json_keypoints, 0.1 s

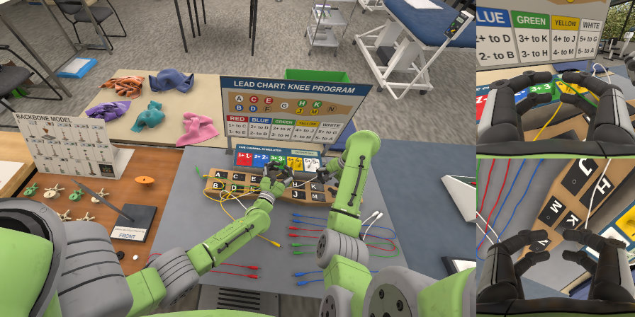R 491 -311 872, 0 0 -100, 79 62 0, 20, tips 19 -18 131, 18 18 130, -18 18 130, -18 -17 130. L 547 -124 892, 93 -36 -1, -36 -93 0, 13, tips 19 16 129, 18 -13 128, -18 -13 128, -18 15 129. Base. Camera 104 7 1549, 57 6 -82, 11 -99 0
{"right": {"points": [490.9, -311.6, 991.6, 475.1, -323.4, 871.6, 506.3, -299.1, 871.6], "thumb": [18.8, -18.0, 130.6], "index": [18.4, 17.6, 130.3], "middle": [-18.4, 17.8, 130.3], "ring": [-18.4, -17.2, 130.2]}, "left": {"points": [435.5, -80.3, 893.8, 541.5, -138.8, 892.2, 553.3, -108.5, 892.2], "thumb": [18.6, 15.9, 129.0], "index": [18.4, -12.6, 128.4], "middle": [-18.4, -12.7, 128.2], "ring": [-18.4, 14.8, 128.6]}, "base": [0.0, 0.0, 0.000]}

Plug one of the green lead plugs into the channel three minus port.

{"right": {"points": [492.2, -311.6, 991.1, 476.4, -323.4, 871.2, 507.4, -299.2, 871.1], "thumb": [18.8, -18.1, 130.6], "index": [18.4, 17.2, 130.0], "ring": [-18.4, -17.2, 130.3]}, "left": {"points": [445.1, -82.1, 920.5, 542.0, -153.8, 908.7, 557.7, -125.0, 908.4], "thumb": [18.6, 17.9, 130.0], "index": [18.4, -17.6, 130.4], "middle": [-18.4, -17.7, 130.2], "ring": [-18.4, 17.8, 130.6]}, "base": [-0.1, 0.1, 0.000]}
